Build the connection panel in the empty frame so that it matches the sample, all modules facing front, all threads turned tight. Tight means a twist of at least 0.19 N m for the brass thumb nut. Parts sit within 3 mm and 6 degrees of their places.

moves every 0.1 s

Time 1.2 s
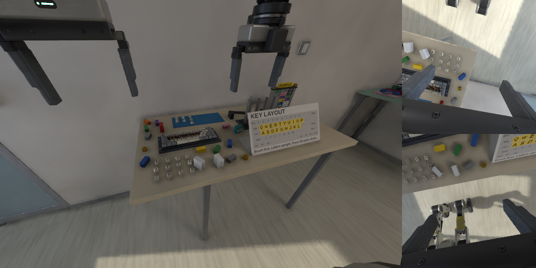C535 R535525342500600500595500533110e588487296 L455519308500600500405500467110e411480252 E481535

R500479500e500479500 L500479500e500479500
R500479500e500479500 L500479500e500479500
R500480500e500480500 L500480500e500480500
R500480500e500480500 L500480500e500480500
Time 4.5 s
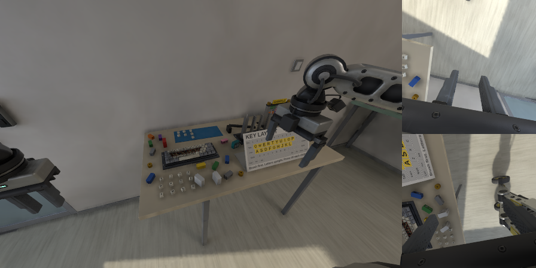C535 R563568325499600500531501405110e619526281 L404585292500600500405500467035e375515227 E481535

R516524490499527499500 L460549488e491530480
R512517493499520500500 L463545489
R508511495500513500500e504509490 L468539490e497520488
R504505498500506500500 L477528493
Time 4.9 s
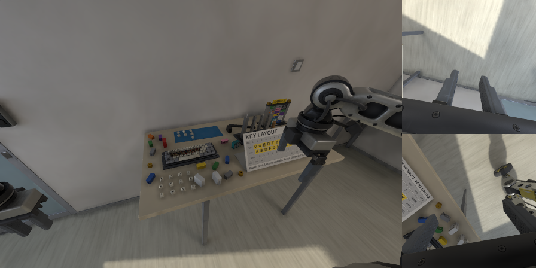C535 R568577322500600500500500400110e622535275 L388605287500600500405500467035e373527221 E481535

L485518495
L493509498
R500500500
hold
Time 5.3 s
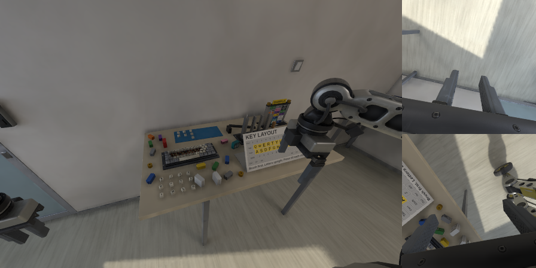C535 R569577321500600500498500400110e622535275 L384611286500600500405500467035e373529220 E481535

hold
hold
B500500499
B501500493
B503500481
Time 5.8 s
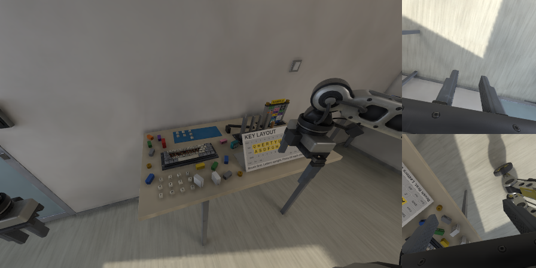C535 R569577322500600500499500400110e622535275 L384611286500600500405500467035e373529219 E481535

R501500500 L501500501 B505500466
L501500502 B506500453
B507499443
B509499435
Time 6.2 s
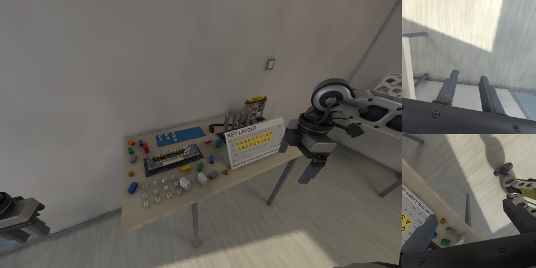C535 R569577321500600500499500400110e621535277 L384611286500600500405500467035e373529216 E481535

R501500500 L501499501 B510499428
B510500425
B509500425
R500500499 B509499429
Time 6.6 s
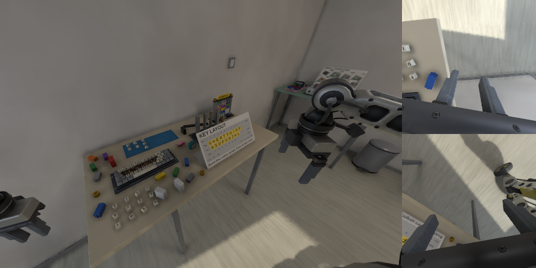C535 R569577321500600500499500400110e621536277 L385610286500600500405500467035e373529216 E481535

B509499434
B508500442
B506500452
L499500499 B505500465
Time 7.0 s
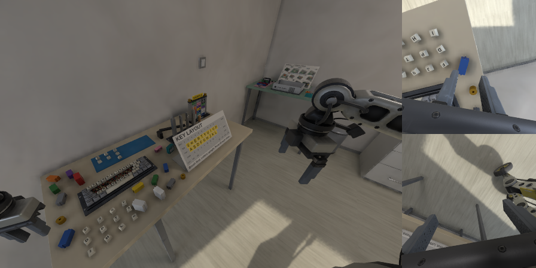C535 R569577321500600500499500400110e622536274 L384610286500600500405500467035e373529220 E481535

R500500500 L499500499 B503500478
R499500501 L499501499
L499501498
L500500498
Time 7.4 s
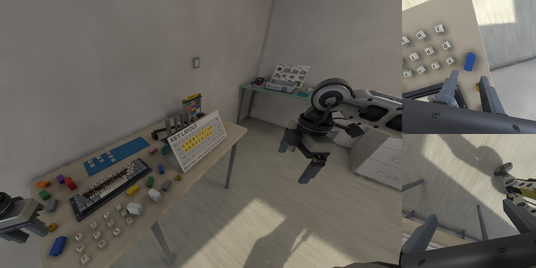C535 R569577321500600500499500400110e622535275 L384611286500600500405500467035e373529220 E481535

hold
hold
hold
hold
E510503
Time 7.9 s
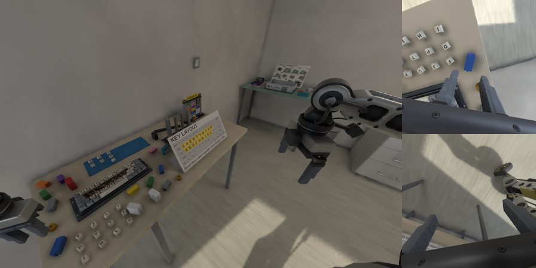C535 R569577321500600500498500400110e622535274 L384610286500600500405500468035e373529220 E481535

E535510
E568520
E595528
E606531
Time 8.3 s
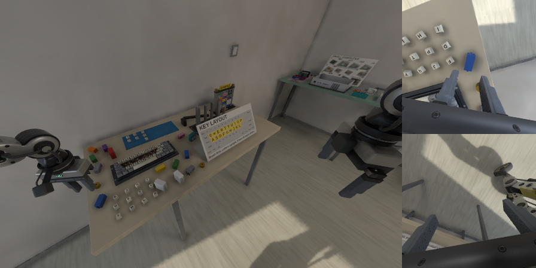C540 R592576299500600500470500404110e630534239 L405609317500600500400500495035e375527257 E498540

E595528
E567519
hold
hold
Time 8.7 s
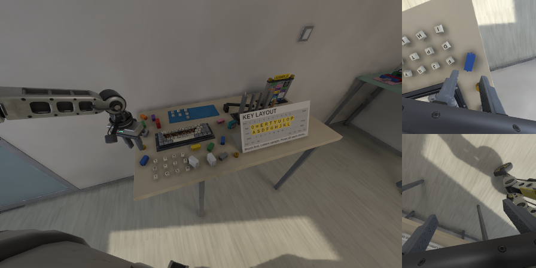C544 R608574272500600500445500417110e627532203 L433607341500600500403500524035e388526292 E514545

hold
hold
hold
hold
L500505500
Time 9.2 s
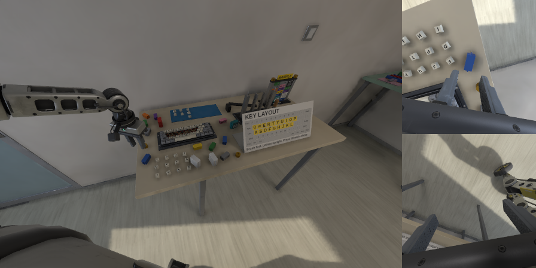C545 R608574271500600500444500417110e627532202 L434607342500600500403500525035e388525293 E514545

L500511501
L500517501
L500521501
L500519501
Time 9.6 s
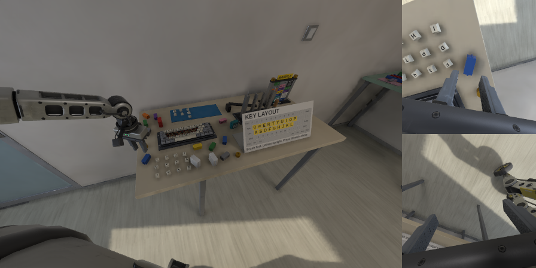C545 R608574271500600500444500417110e627532202 L434614342500600500403500525035e390527295 E514545

L500513500
L500506500
L500502500
hold
hold
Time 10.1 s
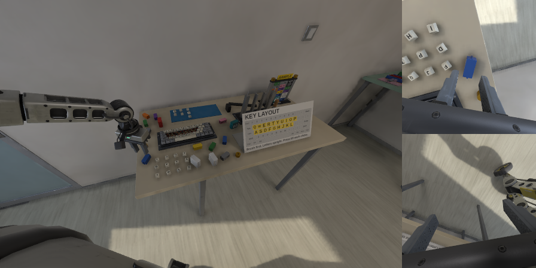C545 R608574271500600500444500417110e627532202 L434617342500600500403500525035e391528296 E514545

L500508502500500500496
L500517504
L500528504
L500534503
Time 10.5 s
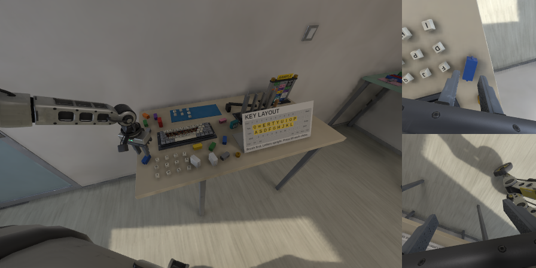C545 R608574271500600500444500417110e627532202 L434622344500600500403500524031e393531299 E514545

L500530502
L500520501
L500510500
hold
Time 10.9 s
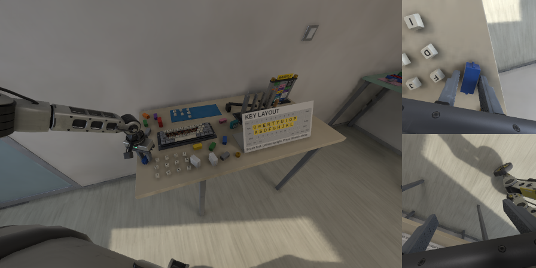C545 R608574271500600500444500417110e627532202 L434634344500600500403500525031e396535301 E514545

hold
hold
L500499500500500500468
hold
hold
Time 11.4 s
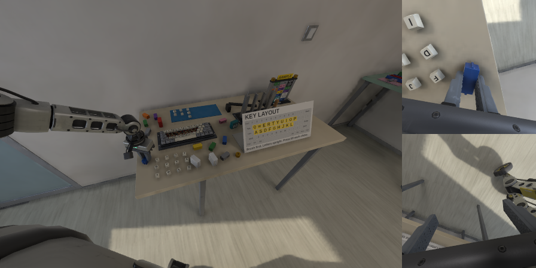C545 R608574271500600500444500417110e627532202 L434634344500600500403500525021e396535301 E514545

hold
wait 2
L500496500
L500489500
L504478500500495500500e495488496
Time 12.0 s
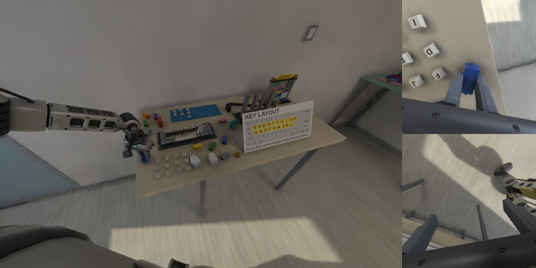C545 R608574271500600500444500417110e627532202 L434631344500600500403500524021e395534301 E514545

L512468499500487500500e496484498
L527464497500480500500
L543467495499476500500
L555471494499474500500
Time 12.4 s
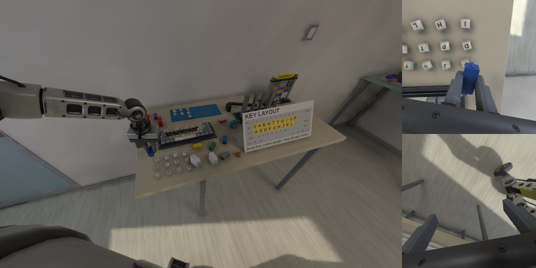C545 R608573271500600500444500417110e627532202 L448615343500600500400500493021e397527302 E514545

L559475493500474500500
L560476493500474500500
L560476494500474499500e538488523
L560476494500474499500
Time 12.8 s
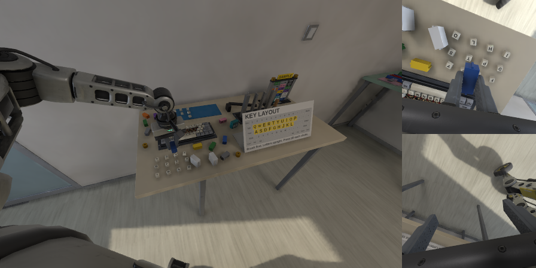C545 R608573271500600500444500417110e627532202 L474605340500600500410500457021e411524312 E514545

L560477494500475499500
L560477493500475500500
L560477493500474500500
L560477493500474500500
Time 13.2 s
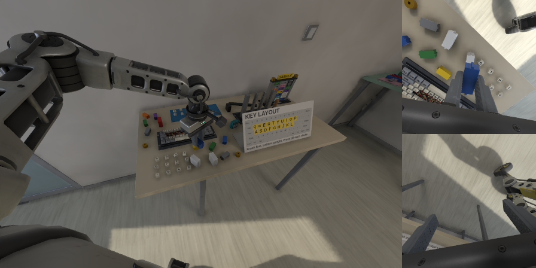C545 R608573271500600500444500417110e627532202 L500595337500600500432500426021e431519319 E514545

L560477494500474499500
L560476494500475499500e553487501
L560476494500475500500e556489497
L556478494501476500500e553491493
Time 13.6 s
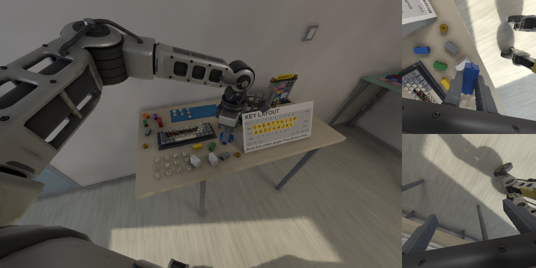C545 R608574271500600500444500417110e627532202 L526585334500600500464500407021e454516320 E514545

L550481494501478499500
L539484496501483499500
L527489497500489500500
L515494498500494500500
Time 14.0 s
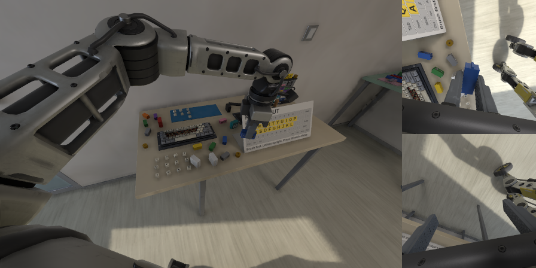C545 R608574271500600500444500417110e627532202 L541579332500600500486500401021e471514316 E514545

L506498500
hold
L500500500
hold
B500500499
B501500494
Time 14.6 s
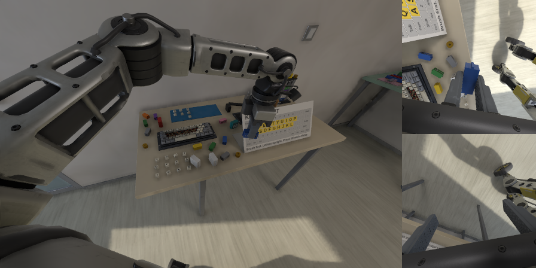C545 R608574271500600500444500417110e627532202 L542579332500600500487500401021e472514316 E514545

B503500487
B504500479
B505500472
R500500499 B507500466
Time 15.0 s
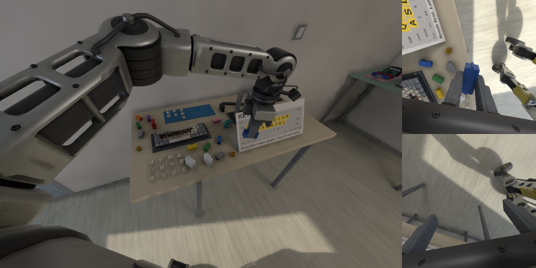C545 R608574271500600500444500417110e627532202 L542579332500600500487500401021e472514316 E514545

B508500459
B509499453
R501500500 L501500500 B510499447
B512499442
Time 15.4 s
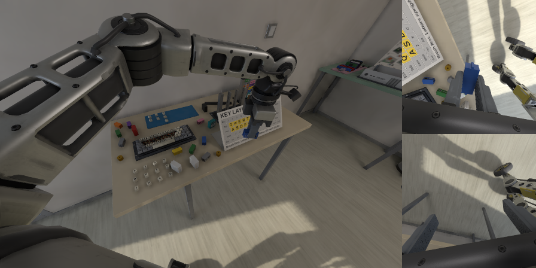C545 R608574270500600500444500417110e627532200 L542579332500600501487501401021e475514317 E514545

B512500437
R500500500 L500500500 B513500433
R500500499 B514499428
B515499424
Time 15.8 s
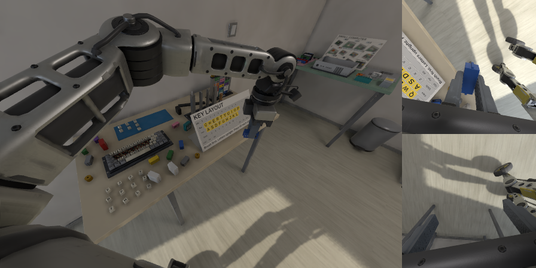C545 R608574270500600500444500417110e627532199 L542579332500600500487500401021e476514317 E514545

L501500500 B515499422
B516499420
B516498417
B516498415
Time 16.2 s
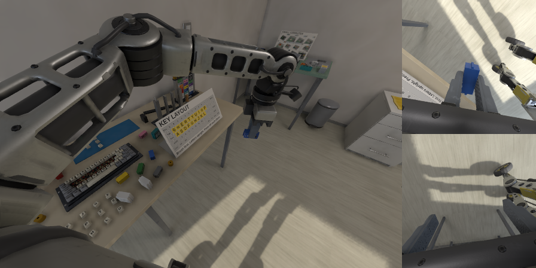C545 R608574270500600500444500417110e627532202 L542579332500600500487500401021e473514315 E514545

B516499415
R500500499 B517499416
B517499416
B516499417
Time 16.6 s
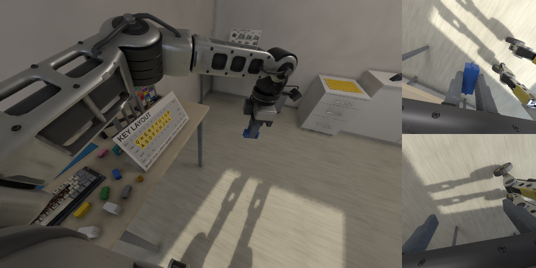C545 R608574270500600500444500417110e627533198 L542579332500600500487500401021e476514317 E514545

B515499418
B515499421
L500500500 B515499424
B515499427
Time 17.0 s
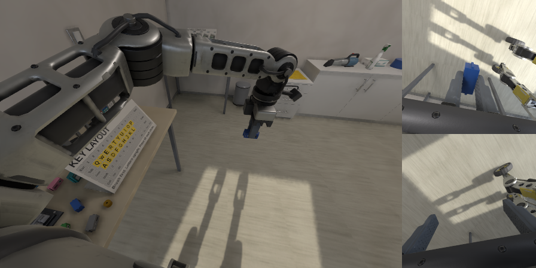C545 R608574270500600500444500417110e627533202 L542579332500600501487500401021e473514315 E514545

B514499431
B512499435
B511499440
B511499446
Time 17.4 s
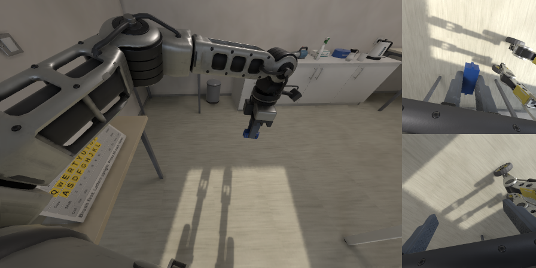C545 R608574270499600500444500417110e627533202 L542579332500600501487500401021e473514315 E514545

R500500501 B510500452
L499500501 B508500457
R499500500 B507500463
B506500470
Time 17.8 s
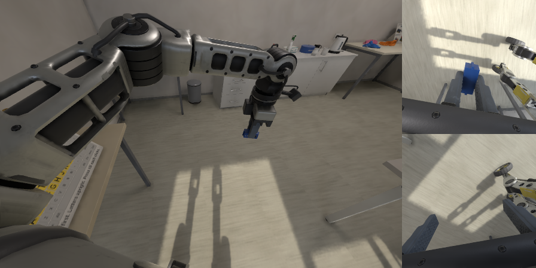C545 R608574270500600500444500417110e627532202 L542579332500600501487500401021e473514316 E514545

B504500478
B503500485
R499499501 L499500500 B502500491
L499500500
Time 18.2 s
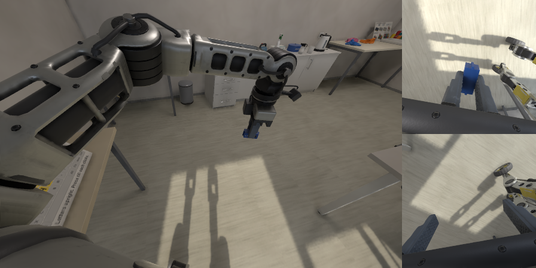C545 R608574271500600500444500417110e627532202 L542579333500600501487501401021e472514316 E514545

hold
hold
hold
hold
hold
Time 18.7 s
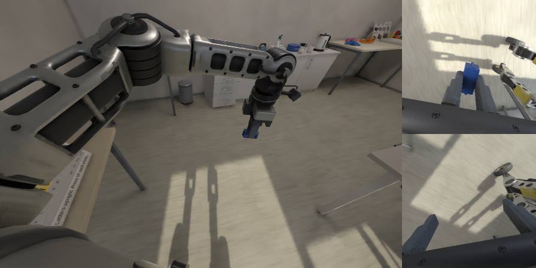C545 R608574271500600500444500417110e627532202 L542579332500600501487501401021e472514316 E514545

B501500502
B503500507
B506500513
B509500519
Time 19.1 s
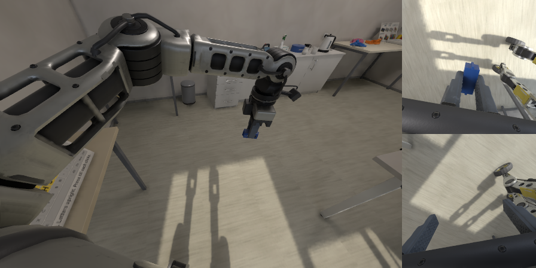C545 R608574271500600500444500417110e627532201 L542579333500600501487501401021e473514315 E514545

B511500524
R500500501 B513500530
L499500500 B516501535
B518501540
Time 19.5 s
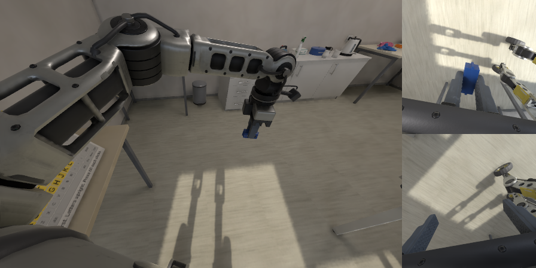C545 R608574271500600500444500417110e626532200 L542579332500600501487501401021e473514315 E514545

R499500501 B520501545
L500500501 B522501550
B525501555
R500500501 B527501559
